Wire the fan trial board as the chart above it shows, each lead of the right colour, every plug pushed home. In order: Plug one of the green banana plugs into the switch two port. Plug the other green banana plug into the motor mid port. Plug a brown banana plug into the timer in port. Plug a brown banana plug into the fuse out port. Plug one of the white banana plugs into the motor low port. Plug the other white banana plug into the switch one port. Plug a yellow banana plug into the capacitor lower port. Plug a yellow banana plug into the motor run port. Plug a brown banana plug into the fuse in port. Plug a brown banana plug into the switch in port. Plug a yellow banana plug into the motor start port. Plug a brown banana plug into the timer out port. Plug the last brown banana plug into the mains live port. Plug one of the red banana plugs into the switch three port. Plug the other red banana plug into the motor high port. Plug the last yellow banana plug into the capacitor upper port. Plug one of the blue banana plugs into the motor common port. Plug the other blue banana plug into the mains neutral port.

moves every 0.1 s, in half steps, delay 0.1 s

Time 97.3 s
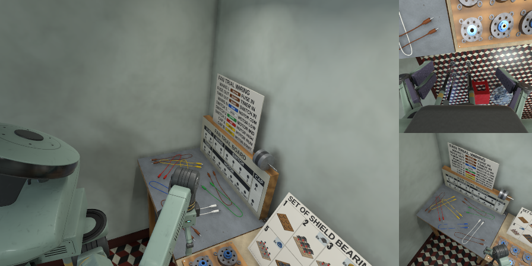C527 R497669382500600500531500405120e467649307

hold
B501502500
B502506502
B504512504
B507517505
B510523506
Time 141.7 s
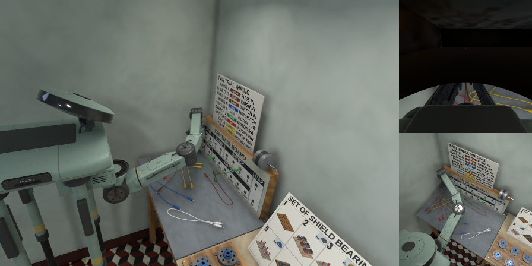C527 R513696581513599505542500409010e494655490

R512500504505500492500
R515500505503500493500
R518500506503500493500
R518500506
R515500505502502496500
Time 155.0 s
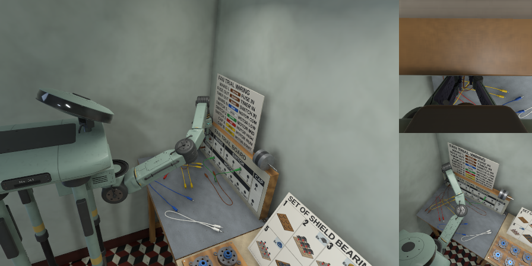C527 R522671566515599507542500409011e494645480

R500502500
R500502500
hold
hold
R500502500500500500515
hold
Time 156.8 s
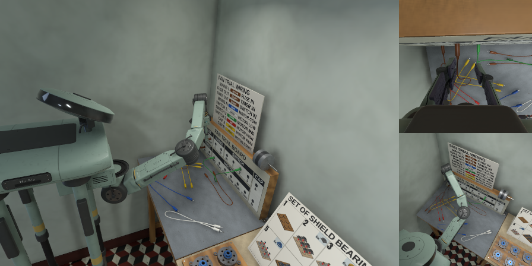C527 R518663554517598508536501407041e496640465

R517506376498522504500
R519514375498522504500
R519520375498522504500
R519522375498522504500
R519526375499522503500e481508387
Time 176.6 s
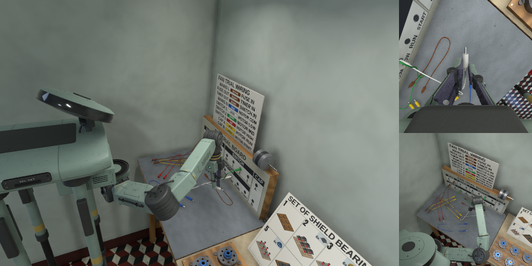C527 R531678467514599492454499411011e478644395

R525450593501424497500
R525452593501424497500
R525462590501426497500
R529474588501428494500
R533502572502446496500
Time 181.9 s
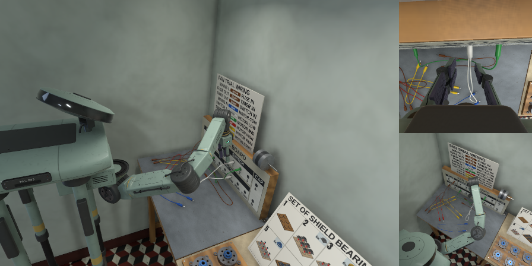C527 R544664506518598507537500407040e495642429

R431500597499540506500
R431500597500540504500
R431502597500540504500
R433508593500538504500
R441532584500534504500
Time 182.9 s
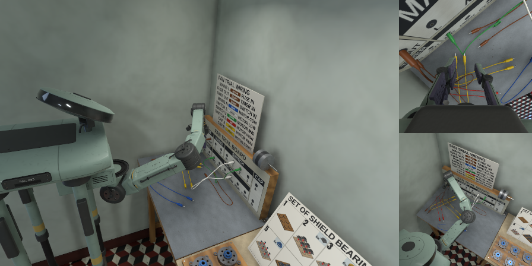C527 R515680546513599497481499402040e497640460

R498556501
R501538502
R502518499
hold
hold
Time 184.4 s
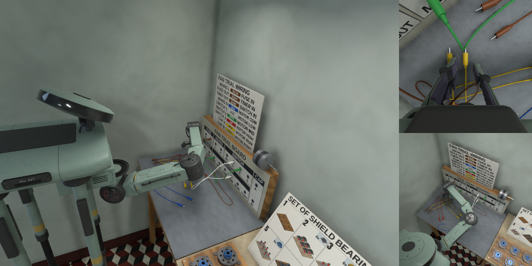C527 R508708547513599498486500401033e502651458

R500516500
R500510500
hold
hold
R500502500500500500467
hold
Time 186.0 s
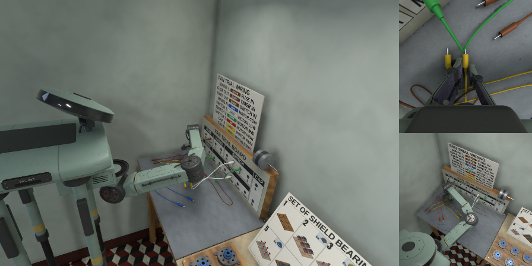C527 R508711547512599498486500401011e502653457

R492420495500496500500
R489398493499494498500
R484380489499488498500
R480372487499480498500
R477370482498468497500
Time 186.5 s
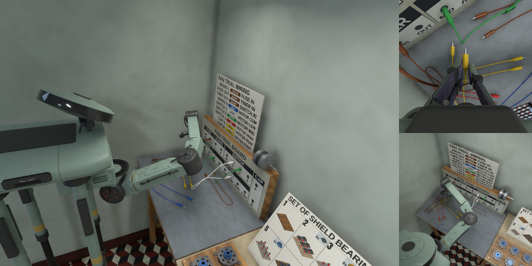C527 R505682545514599500496501400011e498640456

R472370475499456494500
R468386468501440490500
R463398464503428489500
R458404467507424484500
R453400477512428478500
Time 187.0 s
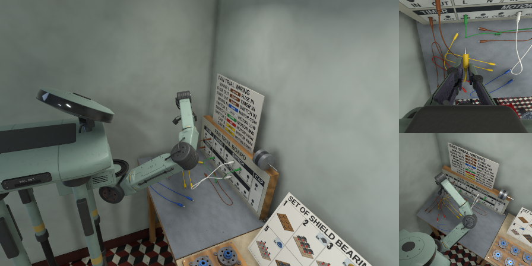C527 R497654537520597510543501410011e493632450

R449392487521436473500
R446386496527446471500
R446384503534458472500
R444380509539466471500
R447384514542474474500
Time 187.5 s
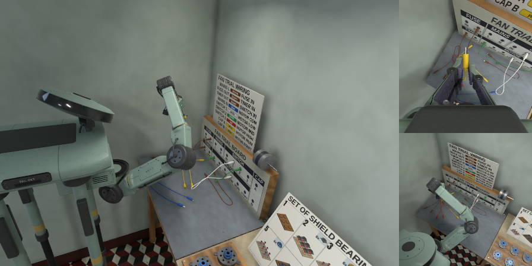C527 R481621536532581549584500445011e490628441

R446382519545478474500
R448382523546480476500
R447382524549480477500e499498510
R449384525548480479500e512512535
R456390520548482482500e513512536
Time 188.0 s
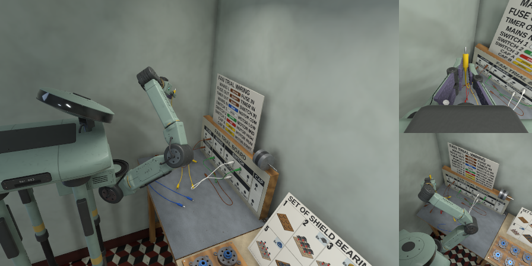C527 R467590541533546582593500462011e489626443

R476416499538490488500e509512511
R499450468525498491500e508516483
R533492432508508497500e511524458
R558522407493516504500e511530439
R568536397488518507500e502528421
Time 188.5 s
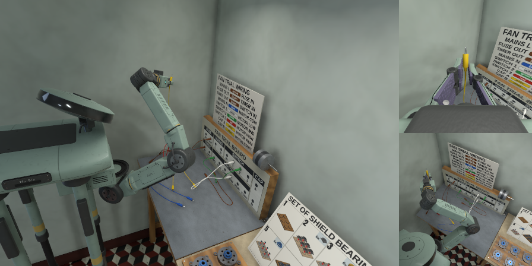C527 R468579532536529589593500463011e491629441

R568540394484520508500
R568542397482520509500
R573546398480522510500
R575552404480522513500e471520408
R575556409478522514500e459516401
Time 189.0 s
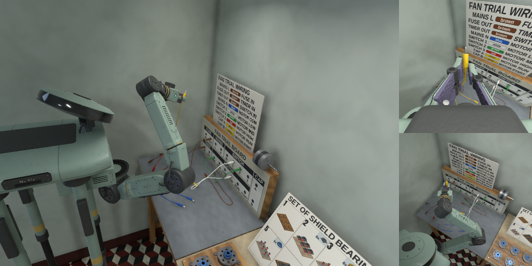C527 R489592502548546574584501445011e488639415

R577560412479522515500e453514409
R579564418478522518500e460514428
R582570420475522520500e454506434
R580572424476522522500e463504452
R579574430476522522500e473504468
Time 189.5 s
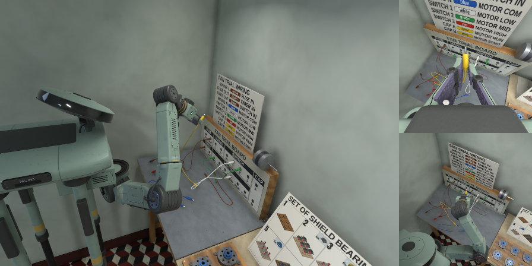C527 R510609480551568553571501430011e477642396

R582576435475522525500e471496473
R585578435475522528500e479490485
R581578438476520526500e499500498
R585586440479520527500
R586588444481522526500
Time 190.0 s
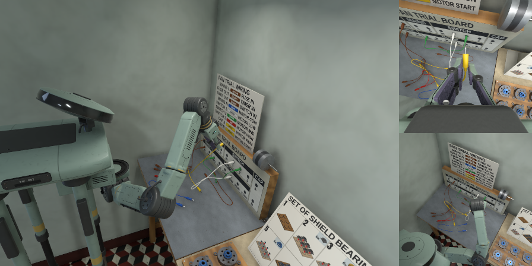C527 R532631463539588528557501418011e475643393

R586590449482520528500e511498514
R585590454483518525500e512490519
R583598463486516523500
R581604478489514516500
R573610499494508509500
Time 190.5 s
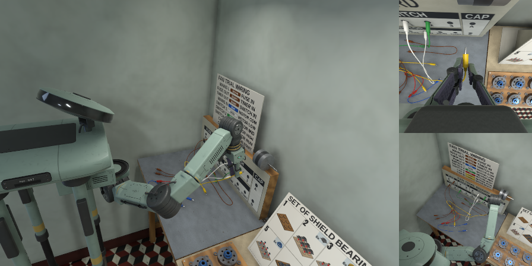C527 R552654452521597511544501410011e479644397

R561614519
R545620524499500498500
R532620520
R517604513
R510588508
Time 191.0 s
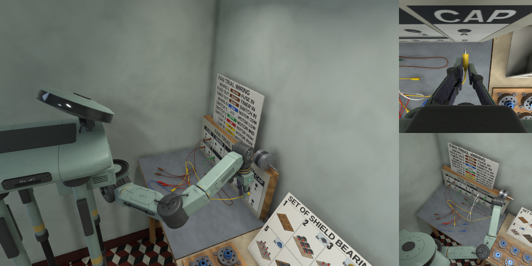C527 R565687455519598508541500409011e487660398

R506562506
R504540502
R501520502
hold
hold
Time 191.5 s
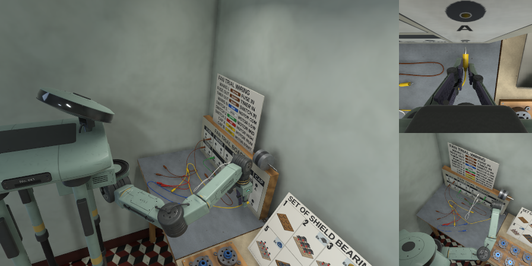C527 R566697455519598509541500409011e487666397

hold
hold
hold
R503500501
R507500503
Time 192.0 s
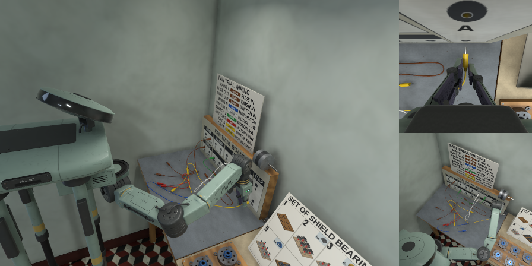C527 R566697455519598509541500409011e487666397

R510500505
R510500505
R510500505
R510500505
R510500505
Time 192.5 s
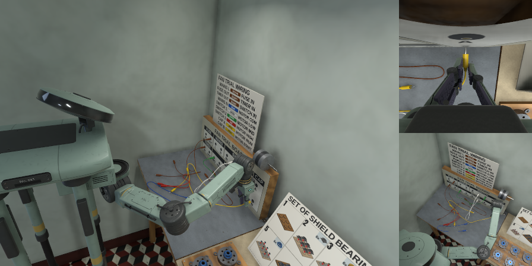C527 R569697457519598509541500409011e489665399

R509500504
R510500505
R512500504
R513500506
R513500506
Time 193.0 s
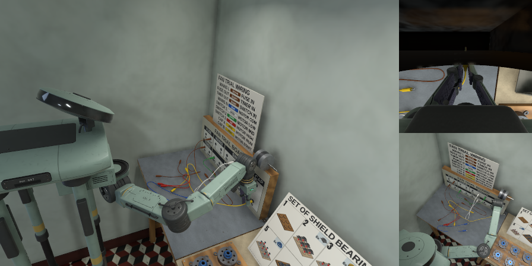C527 R571697458518598508542500409011e490665402

R516500507
R516500507
R513500506
R514500508
R511502507
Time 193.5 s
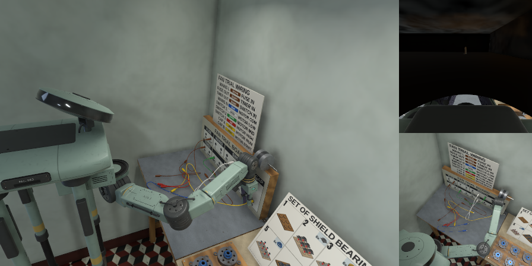C527 R572697458517598508542500409011e491665403

R507502503
R504502502
R500502500
R500500500
R500500500
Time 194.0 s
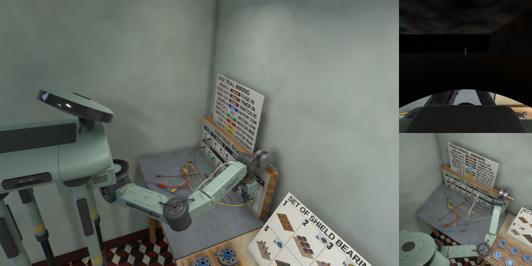C527 R572697458519598508541500409011e491665402

hold
hold
hold
hold
hold
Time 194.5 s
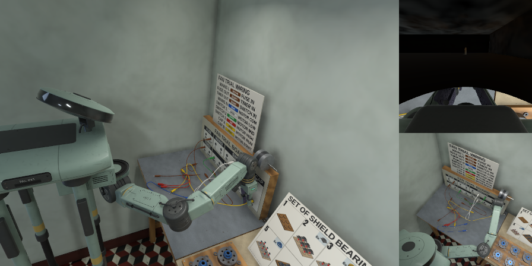C527 R572697458519598509541500409011e491665402

hold
hold
hold
hold
hold
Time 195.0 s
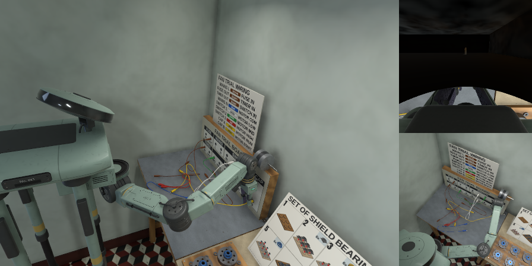C527 R572697458519598509542500409011e491665402

hold
hold
hold
hold
hold
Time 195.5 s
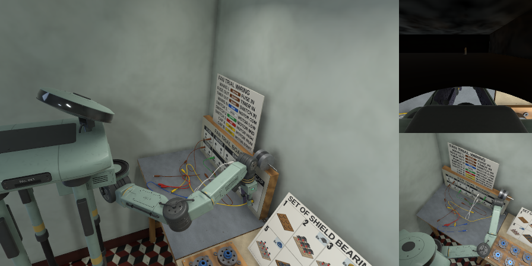C527 R572697458519598509542500409011e491665402

hold
hold
hold
hold
hold
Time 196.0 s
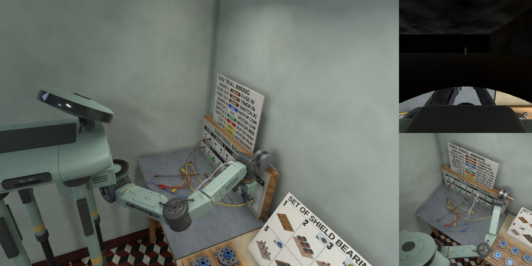C527 R572697458519598509542500409011e491665402

hold
hold
hold
hold
hold
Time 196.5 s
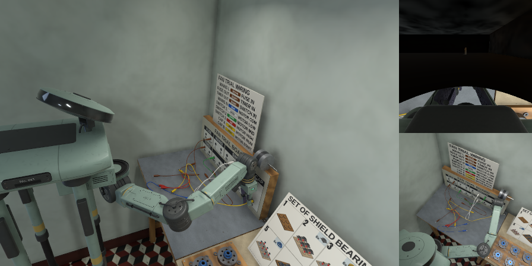C527 R572697458519598509542500409011e491665402

hold
hold
hold
hold
hold
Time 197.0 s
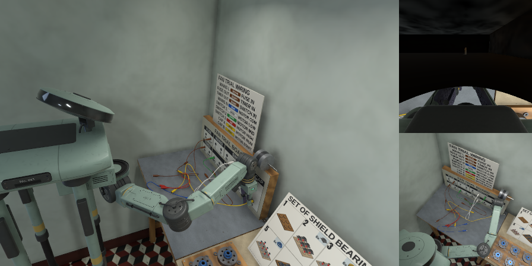C527 R572697458519598509542500409011e491665402

hold
hold
hold
hold
hold
